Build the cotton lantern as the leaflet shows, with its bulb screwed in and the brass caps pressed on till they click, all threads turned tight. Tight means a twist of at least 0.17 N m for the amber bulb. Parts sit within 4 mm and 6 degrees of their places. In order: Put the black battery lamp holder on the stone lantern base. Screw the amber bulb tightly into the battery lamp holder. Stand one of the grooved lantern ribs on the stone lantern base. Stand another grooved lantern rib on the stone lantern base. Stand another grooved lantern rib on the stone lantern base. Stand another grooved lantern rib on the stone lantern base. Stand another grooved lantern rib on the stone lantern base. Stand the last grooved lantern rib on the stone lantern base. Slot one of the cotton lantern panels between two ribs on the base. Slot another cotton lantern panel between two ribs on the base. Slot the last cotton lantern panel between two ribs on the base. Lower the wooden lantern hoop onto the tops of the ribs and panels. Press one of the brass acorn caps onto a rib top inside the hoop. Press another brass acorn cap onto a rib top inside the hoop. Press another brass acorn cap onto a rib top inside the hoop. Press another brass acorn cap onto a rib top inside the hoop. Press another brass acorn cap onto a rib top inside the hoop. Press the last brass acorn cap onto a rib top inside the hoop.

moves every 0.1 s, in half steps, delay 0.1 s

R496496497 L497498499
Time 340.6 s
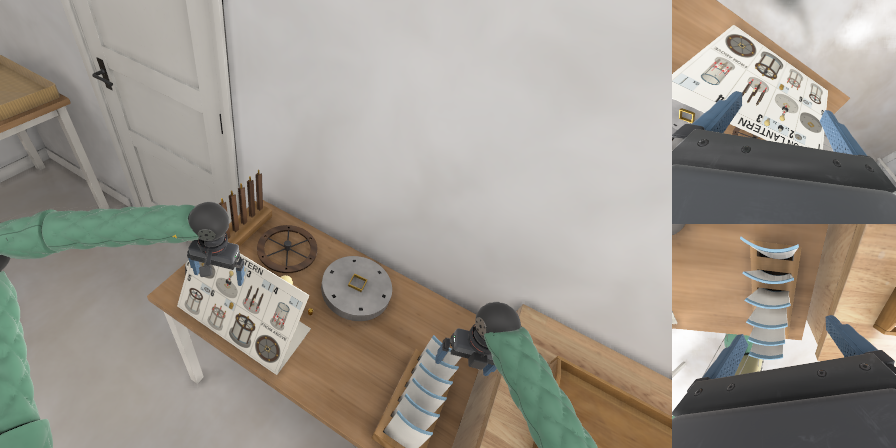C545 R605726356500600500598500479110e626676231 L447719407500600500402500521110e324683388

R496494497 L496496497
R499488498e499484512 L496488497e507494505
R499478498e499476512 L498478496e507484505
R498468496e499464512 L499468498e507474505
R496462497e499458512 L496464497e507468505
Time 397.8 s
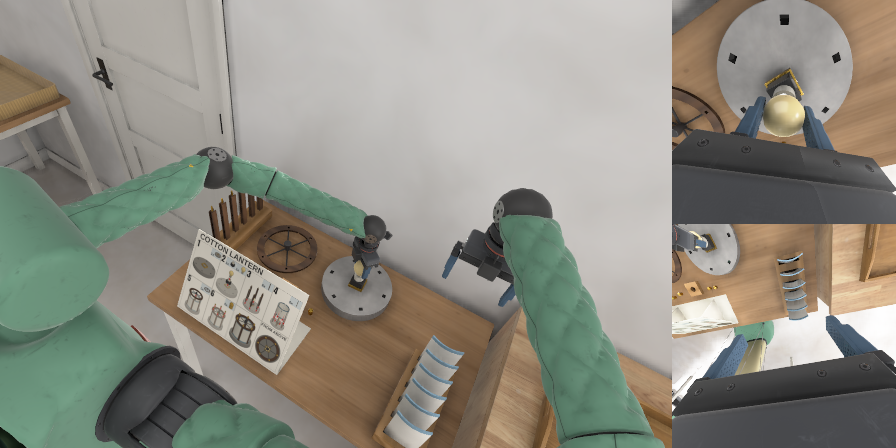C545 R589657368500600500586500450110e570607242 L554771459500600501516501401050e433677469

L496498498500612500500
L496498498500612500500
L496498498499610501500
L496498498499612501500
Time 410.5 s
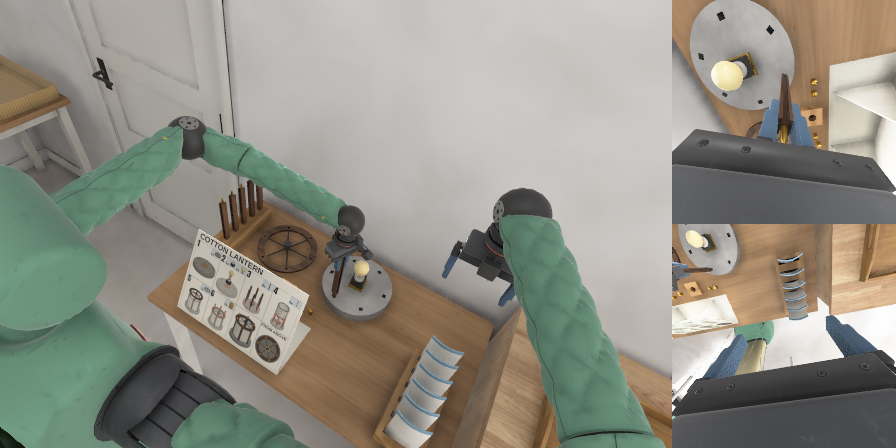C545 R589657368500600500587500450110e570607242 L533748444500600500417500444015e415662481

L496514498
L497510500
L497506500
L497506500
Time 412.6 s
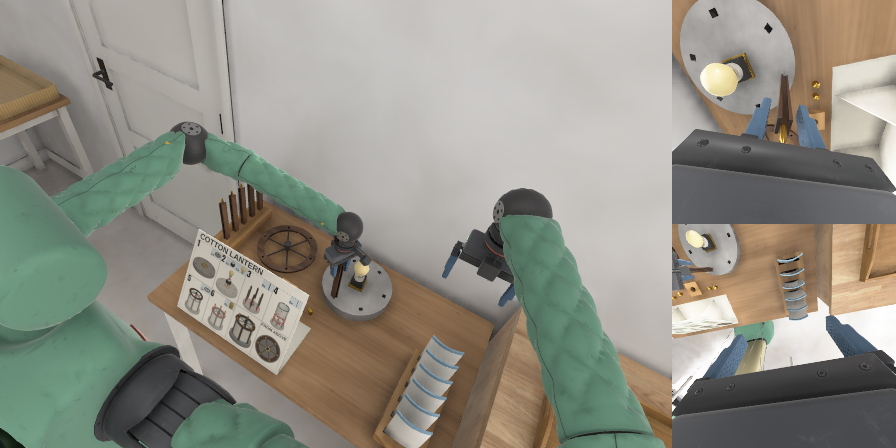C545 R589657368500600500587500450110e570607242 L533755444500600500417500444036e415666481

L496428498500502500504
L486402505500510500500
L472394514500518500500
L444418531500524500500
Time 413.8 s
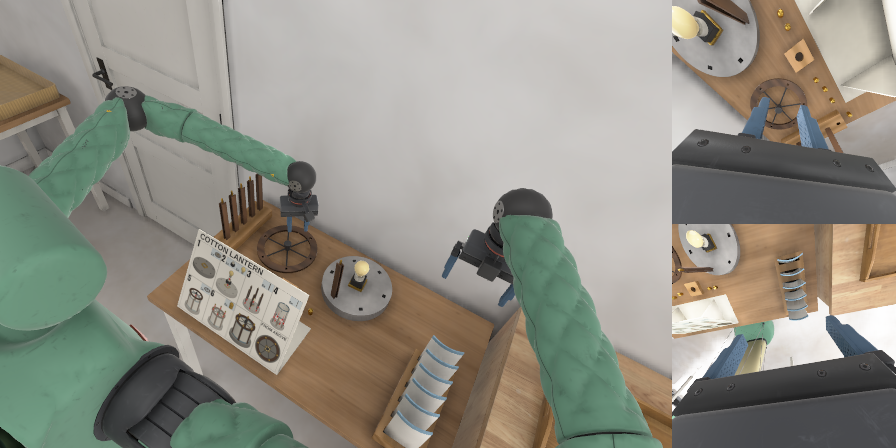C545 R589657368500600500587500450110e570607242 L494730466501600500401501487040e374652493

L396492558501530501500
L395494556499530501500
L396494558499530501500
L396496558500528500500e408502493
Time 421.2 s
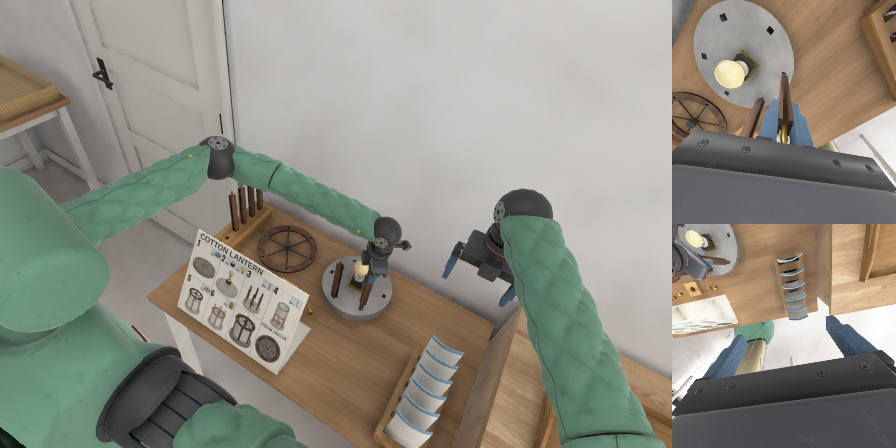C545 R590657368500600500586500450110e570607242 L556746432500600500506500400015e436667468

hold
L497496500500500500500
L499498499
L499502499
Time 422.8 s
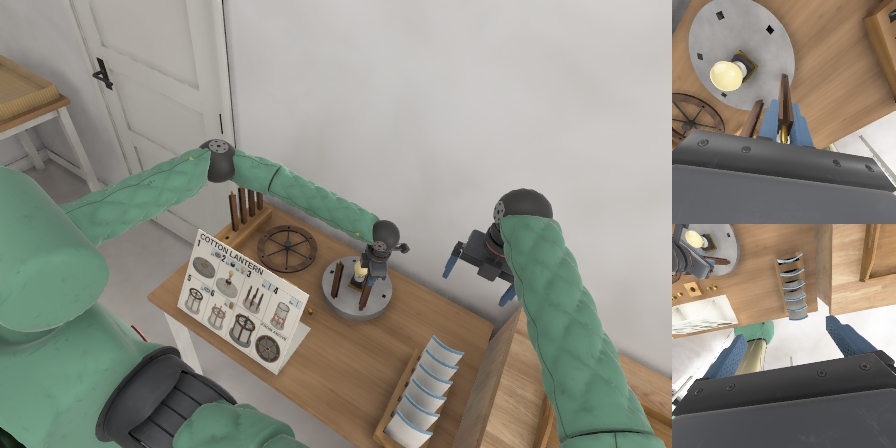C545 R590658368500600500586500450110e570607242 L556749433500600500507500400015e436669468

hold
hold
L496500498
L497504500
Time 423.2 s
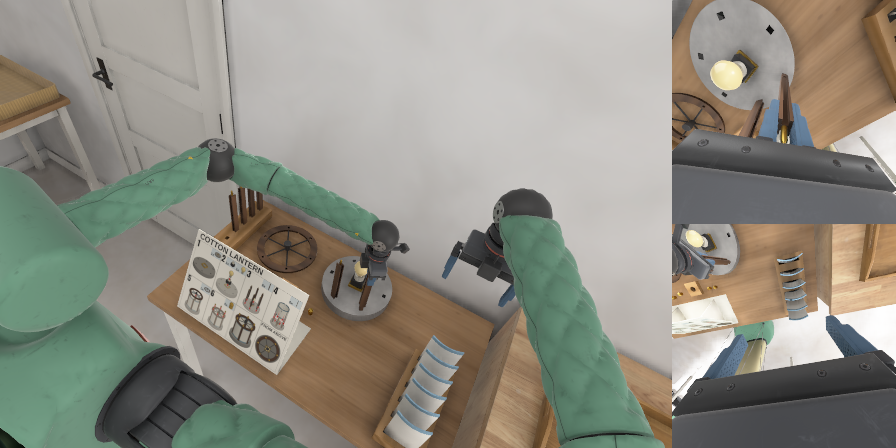C545 R589657367500600500587500450110e570607242 L556748432500600500507500400015e436669468

L497508500
L497508500
L496508498
L496506498
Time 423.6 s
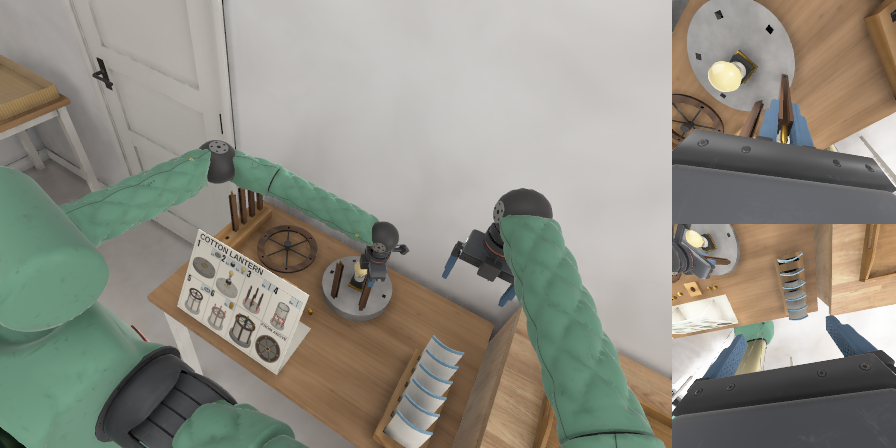C545 R589657368500600500587500450110e570607242 L556751432500600500507500400015e436670468

L496508498
L496508498
L496508498
L496506498
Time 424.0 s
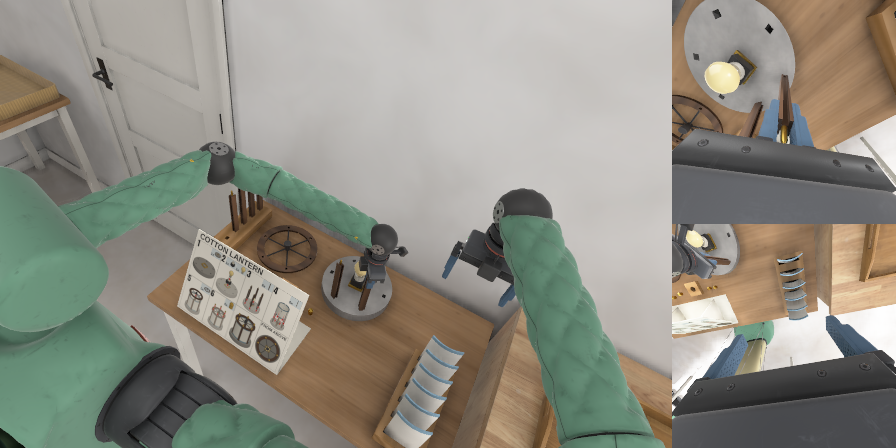C545 R589657368500600500587500450110e570607242 L556753432500600500507500400015e436671467

L496508498
L499508499
hold
L496498498499500501500
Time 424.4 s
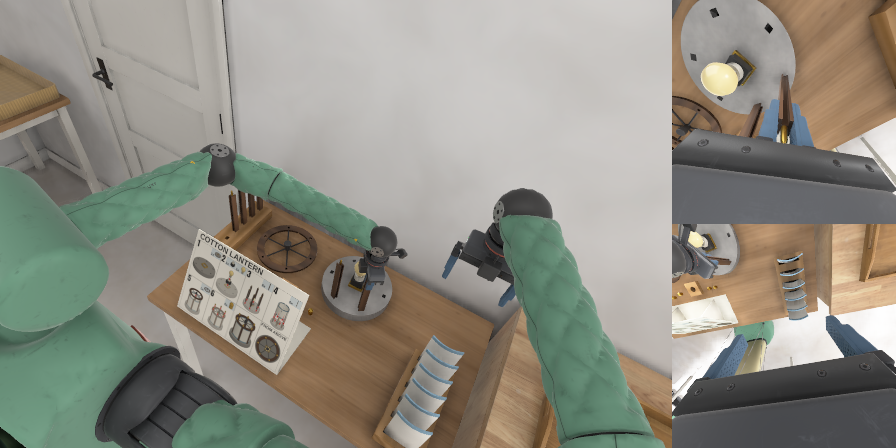C545 R589657368500600500587500450110e570607242 L556755432500600500507500400015e436672467

L496498498
hold
L496498498500500500521
hold
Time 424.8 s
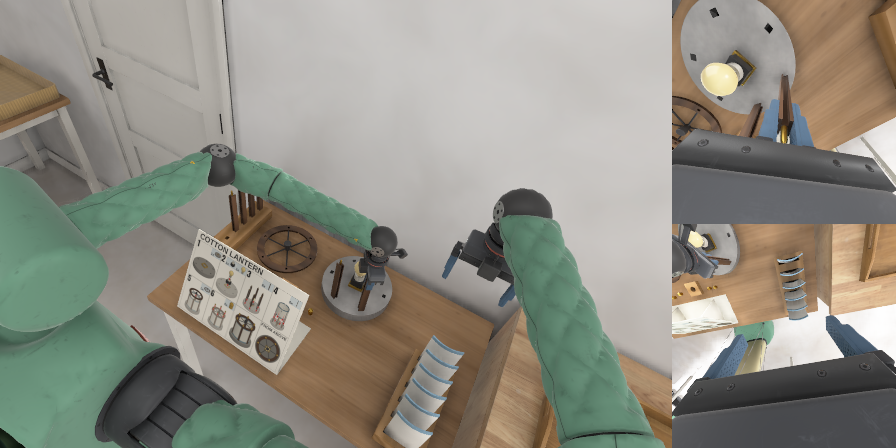C545 R589657368500600500587500450110e570607242 L556755432500600500507500400015e436673467

hold
hold
L499492499
L497466500
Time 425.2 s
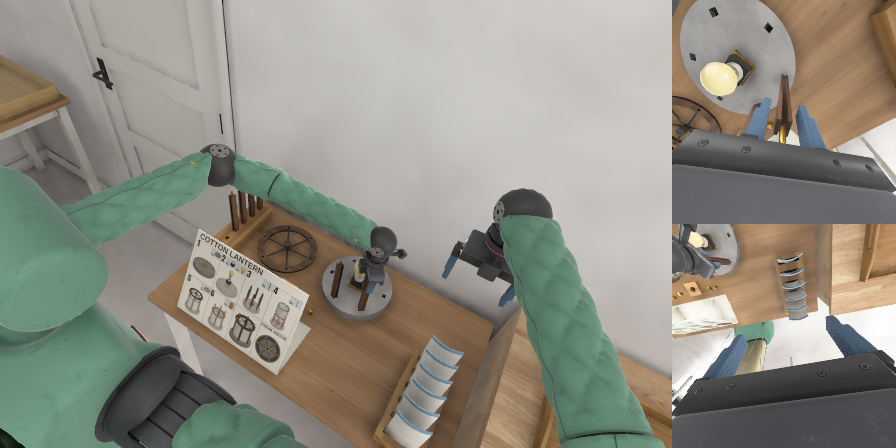C545 R589657368500600500587500450110e570607242 L556755432500600500507500400036e436673467

L497432500500500500504
L491404505500494500500
L481400514500488500500
L460412536500484500500
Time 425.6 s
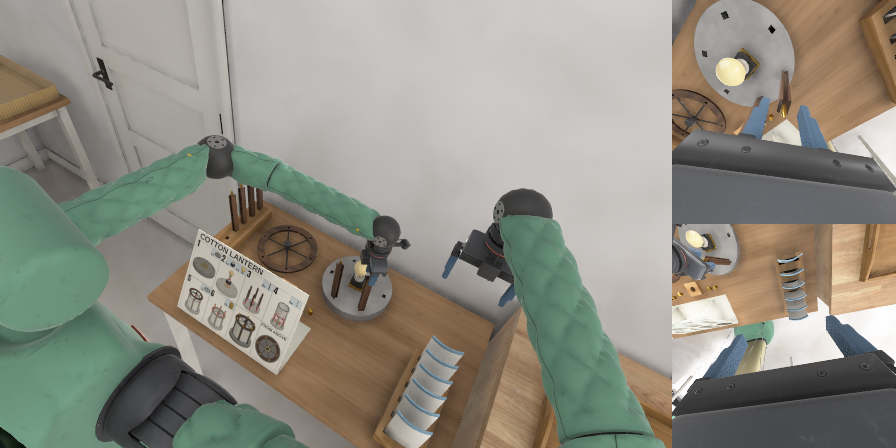C545 R589657368500600500587500450110e570607242 L555741433500600500509500400040e435667468

L437440556500482500500
L422464575500480500500
L417484579499480501500
L416494577499482501500
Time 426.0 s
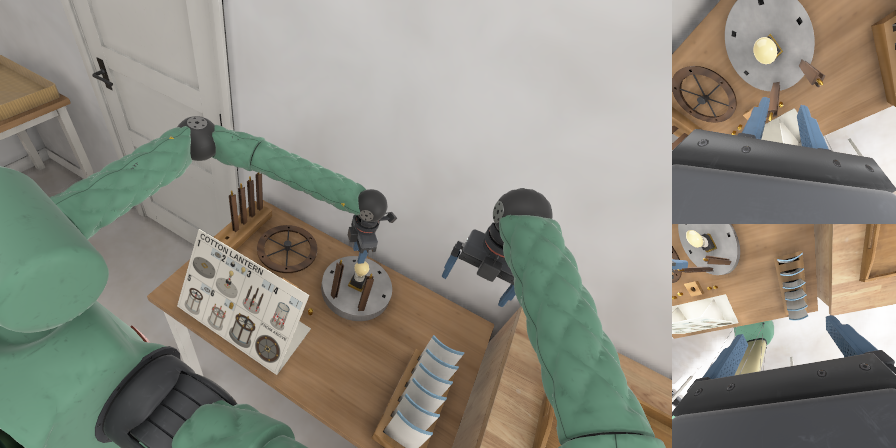C545 R589657368500600500587500450110e570607242 L543731445500600500522500403040e423659477

L416494577500482500500
L415494576500480500500
L415494576500480500500
L418494576500482500500e426498525
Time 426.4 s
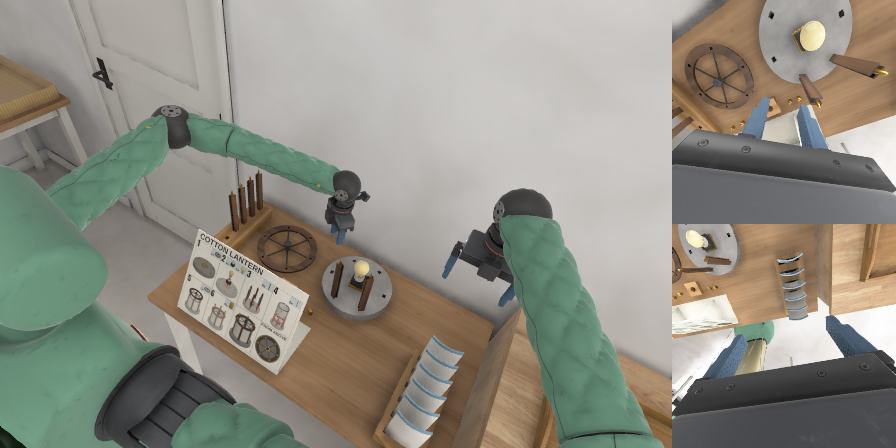C545 R589657368500600500586500450110e570607242 L524730463500600500537500407040e399658487

L418494579501480501500
L416494580501480501500
L416492577500480500500
L416494577500482500500
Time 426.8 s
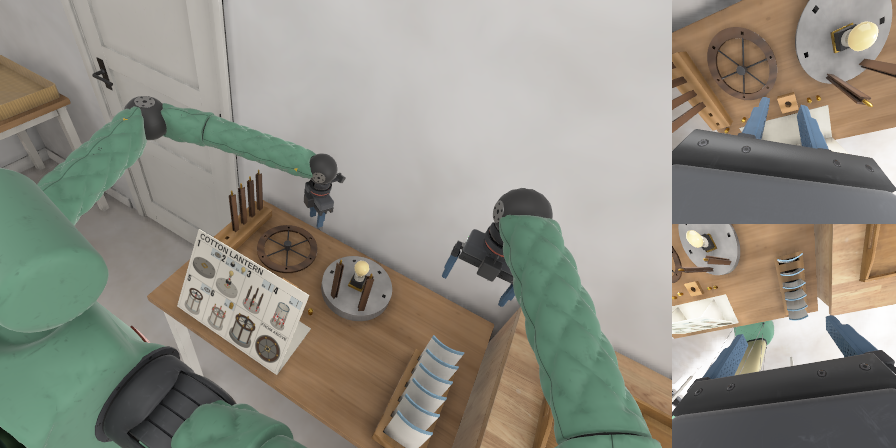C545 R589657368500600500587500450110e570608242 L509729478500600500548500412040e386656491

L416494577499482501500
L416494577499480501500e436500509
L415494579500480500500
L416492577501480499500
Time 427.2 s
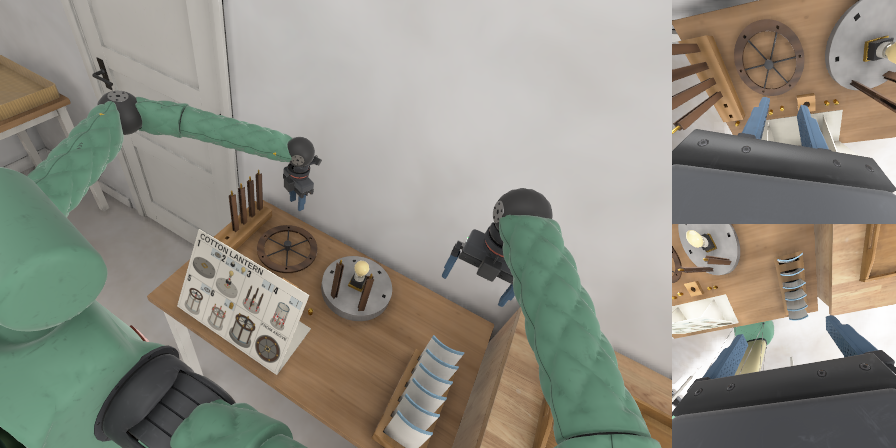C545 R589657368500600500587500450110e570608242 L490728496500600500561500421040e364656494

L416496577500480500500
L416494577500480500500
L415494579501480501500
L415494579501482501500e451500499
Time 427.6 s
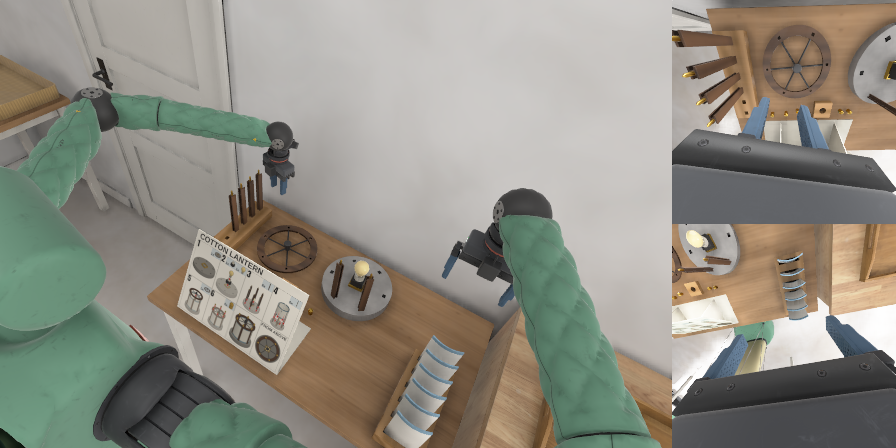C545 R589657368500600500587500450110e570608242 L473728512500600500572500431040e348656494

L416494577500482500500e452500497
L416496577500480500500e453504496
L415502579500480500500e455510495
L428512567500482500500e466512495
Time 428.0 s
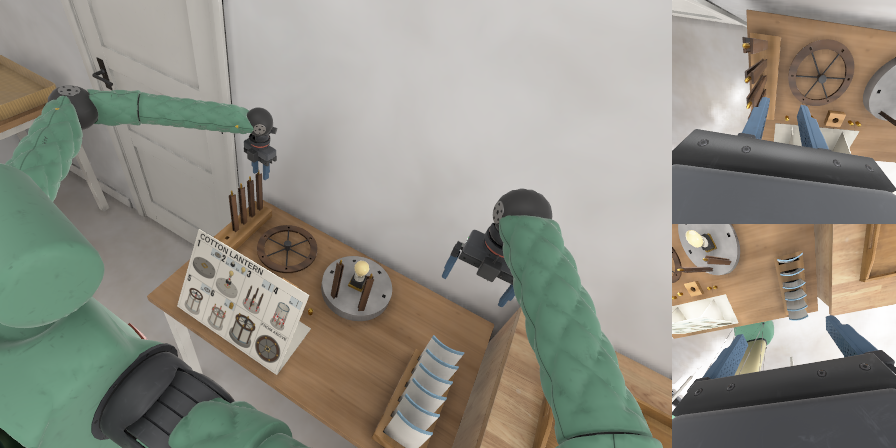C545 R589657368500600500587500450110e571608241 L458728526500600500580500440040e338656494

L440528553500484500500
L467538529500490500500
L487538512
L497524500
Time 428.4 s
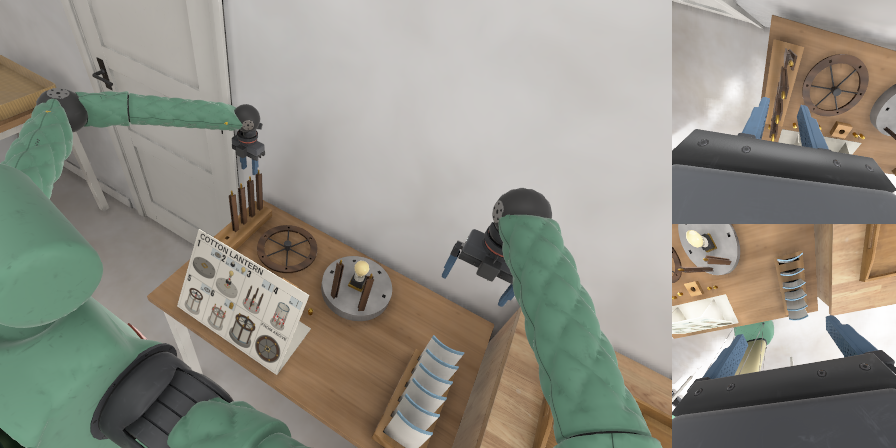C545 R589657368500600500587500450110e571608241 L449734536500600499585500447040e330658492

hold
hold
hold
hold
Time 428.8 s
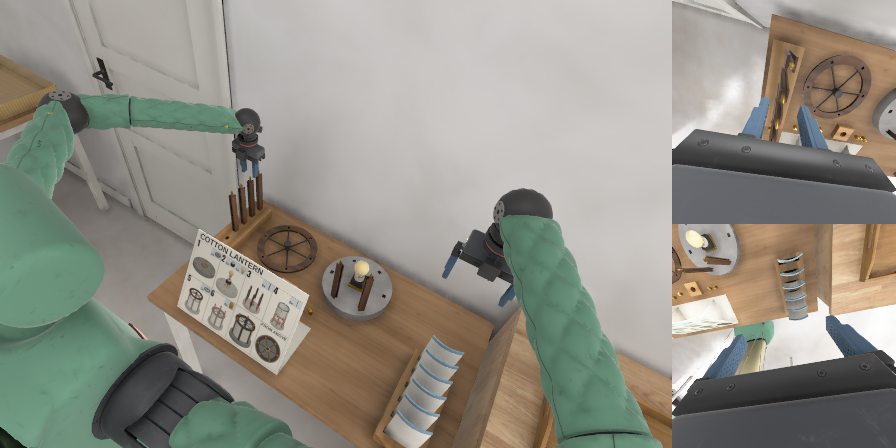C545 R589657368500600500587500450110e571608241 L449736535500600500585500447040e330660492

hold
L496528501
L494558500
L494576500500498500500
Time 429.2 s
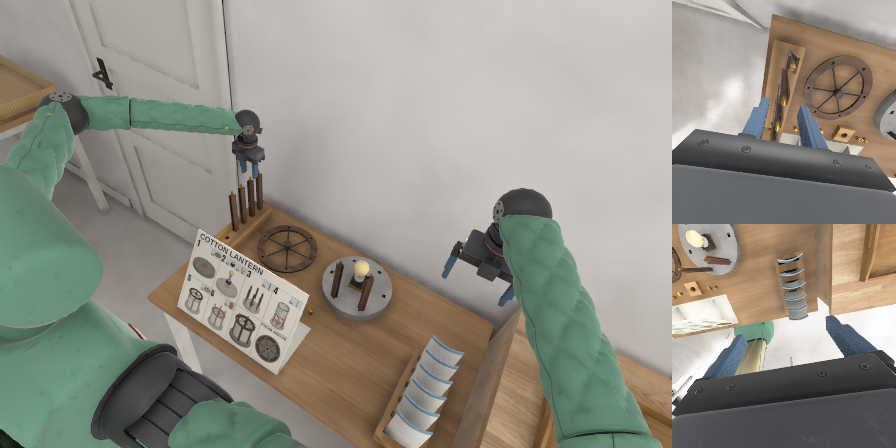C545 R589657368500600500587500450110e571607242 L448740536500600500585500447040e330661492

L496574498
L497558500e524524503
L496542498e521518503
L499518499
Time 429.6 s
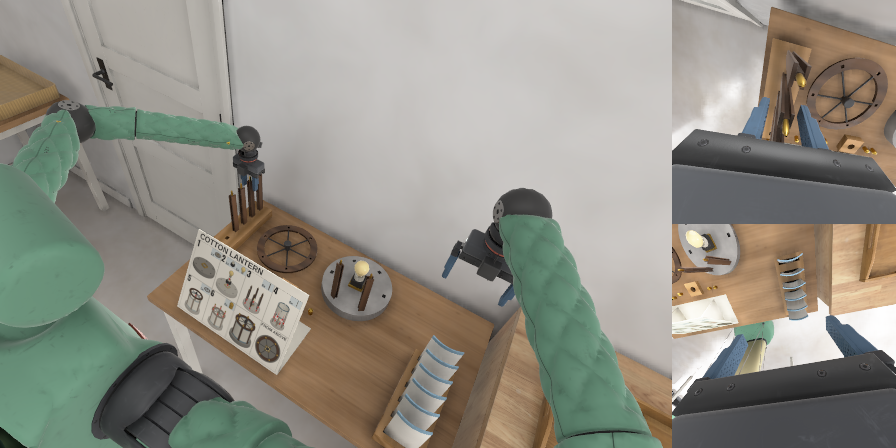C545 R589657368500600500587500450110e571608241 L448755536500600500585500448040e332667493

hold
hold
L497498500500500500460
hold
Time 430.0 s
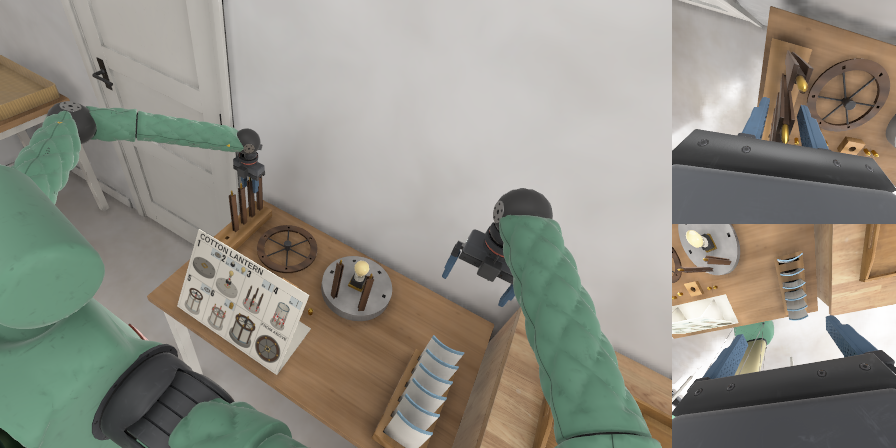C545 R589657368500600500587500450110e571608241 L448756536500600500585500448040e333668493

hold
hold
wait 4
L497474497
L497450497
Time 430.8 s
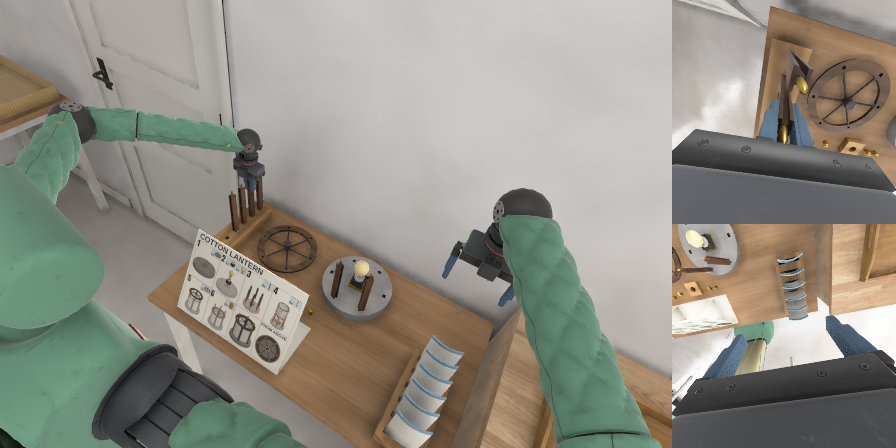C545 R589657368500600500587500450110e571608242 L448756536500600500585500448015e333668493

L499436499
L503440495
L523450477
L548460460
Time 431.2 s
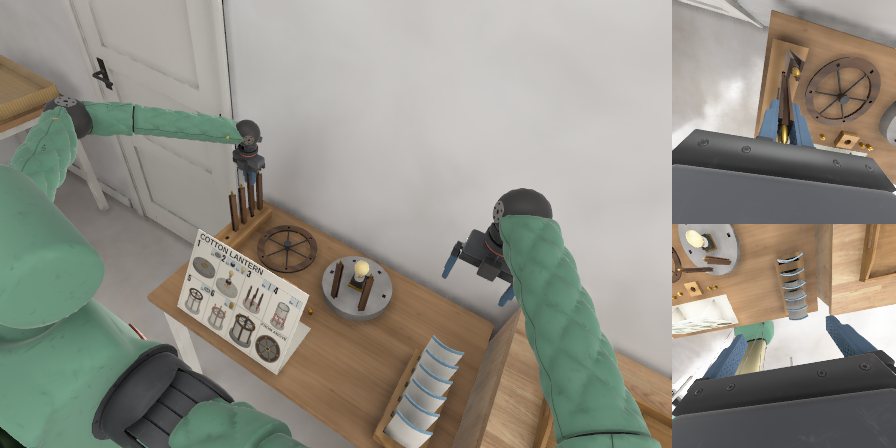C545 R589657368500600500587500450110e571608241 L449746535500600500585500448015e331664493

L568472444500498500500
L579480435500496500500e576494510
L582486430e579496507
L582488430500498500500e583502506
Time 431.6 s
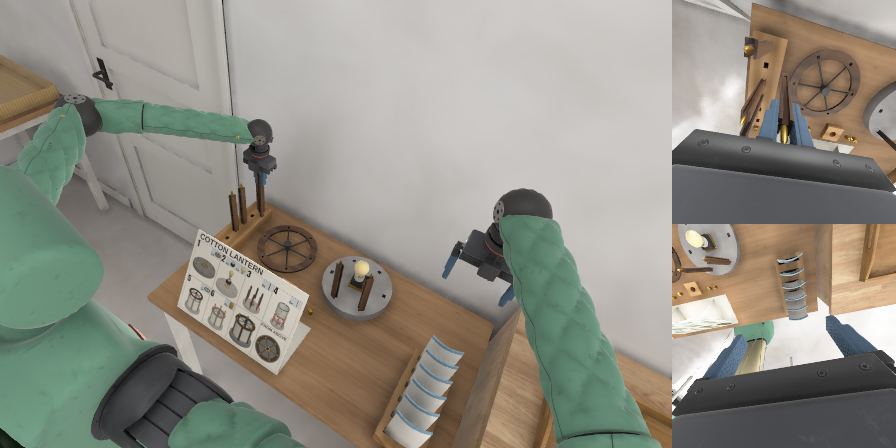C545 R590657368500600500587500450110e571608242 L464739523500600500586500450015e344661494

L584490428e586506504
L584492428501496499500e588506502
L585494430e589506498
L583494431499498499500e591508497
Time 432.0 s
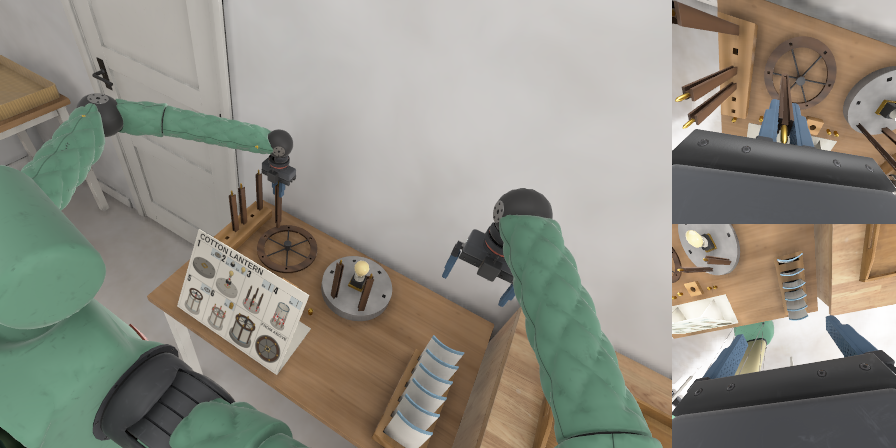C545 R589657368500600500587500450110e571608242 L479738511499600500587501451015e355660495

L585494430499498499500e595506493
L582496430
L581496431500496500500
L582498430
